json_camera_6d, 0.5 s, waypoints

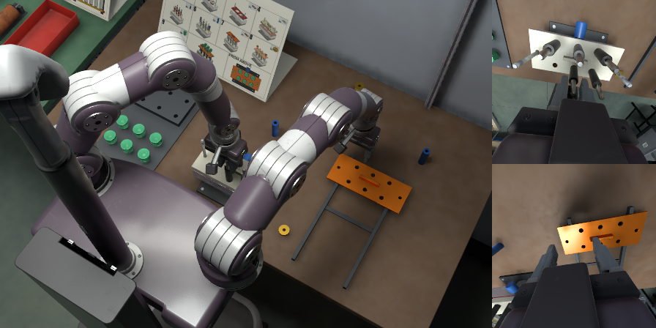R 294 -37 1667, 3 46 89, 86 44 -26, 70. L -46 0 1574, 3 46 89, 86 44 -26, 25. Base. Camera 1573, -3 -46 -89
{"right": {"position": [0.294, -0.037, 1.667], "rotation": [0.508, -0.769, 0.388, 0.861, 0.440, -0.256], "gripper": 0.070}, "left": {"position": [-0.046, 0.000, 1.574], "rotation": [0.514, -0.767, 0.384, 0.857, 0.444, -0.261], "gripper": 0.025}, "base": [0.000, 0.000, 0.000]}

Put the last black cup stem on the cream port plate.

{"right": {"position": [0.294, -0.037, 1.667], "rotation": [0.508, -0.769, 0.388, 0.861, 0.440, -0.256], "gripper": 0.070}, "left": {"position": [-0.058, -0.036, 1.543], "rotation": [0.514, -0.767, 0.385, 0.857, 0.444, -0.261], "gripper": 0.025}, "base": [0.000, 0.000, 0.000]}
